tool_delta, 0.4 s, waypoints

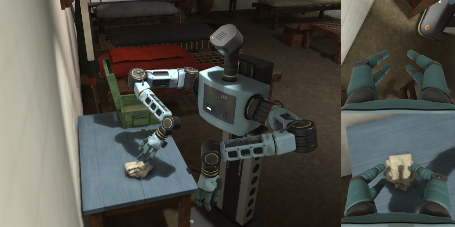R -135 905 1233, -62 78 0, -1 0 100, 53, tips 18 -35 131, 19 34 131, -19 34 131, -19 -34 131. L 135 862 884, 0 100 0, 55 0 84, 35, tips 19 26 131, 19 -26 131, -19 -26 131, -19 26 131. Base. Camera 1013, 0 48 88, 100 0 0

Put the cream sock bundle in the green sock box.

R512502507501463497517t500488500i500512500m500512500r500488500 L500500500500500500499i500500500m500500500r500500500 B500500500
